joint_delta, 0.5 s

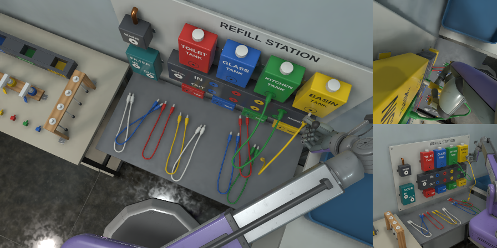R joints 48 101 223 35 -103 79, 620 -400 1135, 52 79 -33, -9 -33 -94, 0, tips 17 36 104, 19 60 105, 7 32 69, -8 28 63, -18 31 55. Torso joints 667. Base. Camera 308 -129 2017, 25 6 -97, 23 -97 -1

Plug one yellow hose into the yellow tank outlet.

R489505492483543594501t502511492i503487492m500500500r500500499l501500501 B500500500
